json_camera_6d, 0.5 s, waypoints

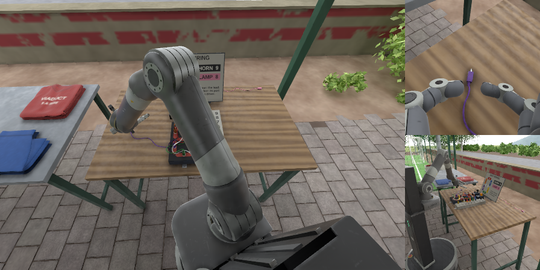R -440 -65 900, -42 -3 91, 73 -61 32, 25, tips 0 -25 158, 30 122 159, 0 23 160, -30 124 157. Base. Head -26 53. Camera 1559, 0 -60 -80
{"arm": {"position": [-0.440, -0.065, 0.900], "rotation": [-0.543, -0.793, -0.276, 0.725, -0.609, 0.321], "gripper": 0.025, "thumb": [0.000, -0.025, 0.158], "index": [0.030, 0.122, 0.159], "middle": [0.000, 0.023, 0.160], "ring": [-0.030, 0.124, 0.157]}, "base": [0.000, 0.000, 0.000], "head": [-0.450, 0.921]}

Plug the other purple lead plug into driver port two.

{"arm": {"position": [-0.459, -0.044, 0.976], "rotation": [-0.472, -0.847, -0.243, 0.808, -0.526, 0.266], "gripper": 0.025, "thumb": [0.000, -0.025, 0.157], "index": [0.030, 0.125, 0.157], "middle": [0.000, 0.024, 0.160], "ring": [-0.030, 0.124, 0.157]}, "base": [0.000, 0.000, 0.000], "head": [-0.450, 0.921]}
